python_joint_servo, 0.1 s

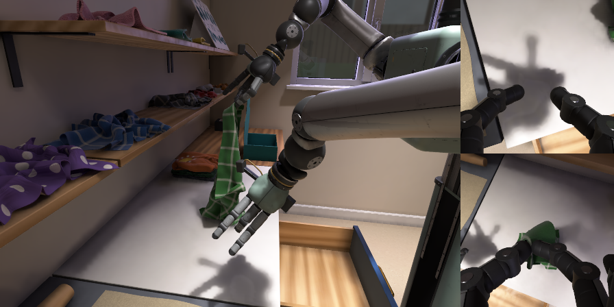R joints 133 22 -111 117 -56 -3 -108, 565 5 1160, 57 25 -78, 42 -91 1, 0, tips 0 -15 143, 23 89 140, 0 1 146, -23 78 145. L joints 93 68 -111 129 -49 -29 -148, 503 246 911, 48 -17 -86, -33 -94 0, 26, tips 0 23 145, 23 -103 129, 0 -21 147, -23 -100 131. Torso joints 744. Base. Camera 445 797 1268, 16 -93 -32, -98 -18 2
right.servo_j([2.318, 0.386, -1.941, 2.040, -0.977, -0.059, -1.880])
right.gripper.move(0.000)
right.move_thumb(0.000, -0.015, 0.143)
right.move_index(0.023, 0.089, 0.140)
right.move_middle(0.000, 0.001, 0.146)
right.move_ring(-0.023, 0.078, 0.145)
left.servo_j([1.626, 1.178, -1.929, 2.256, -0.863, -0.505, -2.588])
left.gripper.move(0.026)
left.move_thumb(0.000, 0.023, 0.145)
left.move_index(0.023, -0.103, 0.129)
left.move_middle(0.000, -0.021, 0.147)
left.move_ring(-0.023, -0.100, 0.131)
torso.move(0.744)
base.move(0.000, 0.000, 0.000)

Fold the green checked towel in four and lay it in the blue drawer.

right.servo_j([2.275, 0.367, -1.947, 2.026, -0.947, -0.062, -1.926])
right.move_thumb(0.000, 0.014, 0.127)
right.move_index(0.023, 0.090, 0.140)
right.move_middle(0.000, -0.039, 0.109)
right.move_ring(-0.023, 0.078, 0.144)
left.servo_j([1.627, 1.171, -1.926, 2.246, -0.877, -0.514, -2.555])
left.move_middle(0.000, -0.021, 0.146)
left.move_ring(-0.023, -0.103, 0.129)
